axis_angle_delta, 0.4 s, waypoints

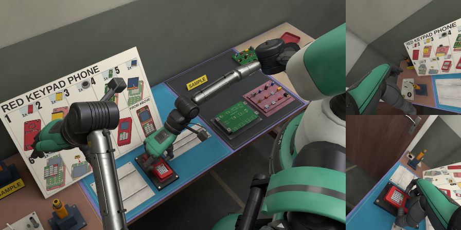R 429 -9 25, 2 12 -99, 48 87 12, 25, tips 17 19 107, 17 74 108, 6 45 63, -10 42 56, -22 41 51. L 520 224 350, 0 0 -100, -100 0 0, 96, tips 15 12 123, 21 -106 124, 4 -106 125, -13 -107 122, -28 -104 102. Base. Camera 164 511 956, 25 -60 -76, -91 -41 2

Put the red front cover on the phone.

right position: 0.0 0.3 -0.2; rotation: -0.81 0.59 -0.01 5.9; gripper: 1.0; thumb: 0.0 0.6 -0.1; index: 0.1 -0.6 -0.2; middle: 0.0 0.0 0.0; ring: 0.0 0.0 0.0; little: 0.0 0.0 0.0
left position: 0.0 0.0 0.0
base: 0.0 0.0 0.0
